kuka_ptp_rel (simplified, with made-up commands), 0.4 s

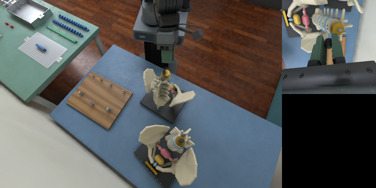R joints -19 0 123 -1 27 117, 467 136 419, 46 15 -87, 88 -17 44, 14. Torso joints 582. Base. Camera 818 151 868, -38 -16 -91, -24 97 -7

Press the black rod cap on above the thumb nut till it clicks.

PTP_REL {A1 1.14, A2 14.68, A3 -24.45, A4 0.70, A5 31.96, A6 8.44}
GRIP(0.0)
